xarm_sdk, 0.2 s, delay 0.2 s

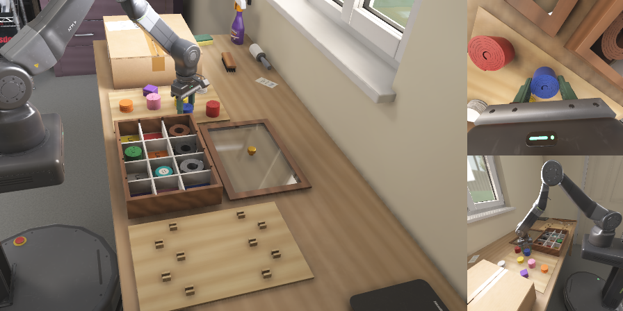R 586 198 37, 0 0 -100, -78 -62 0, 52. Base. Camera 290 -1059 853, 29 73 -62, 95 -31 8
arm.set_servo_cartesian([585.7, 197.5, 37.1, 179.9, 0.0, -51.7])
arm.set_gripper_position(399)
base.move(0.0, 0.0, 0.0)

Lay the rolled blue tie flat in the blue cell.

arm.set_servo_cartesian([585.6, 198.2, 43.1, 179.9, 0.0, -51.7])
arm.set_gripper_position(343)
base.move(-0.2, -0.2, 0.0)
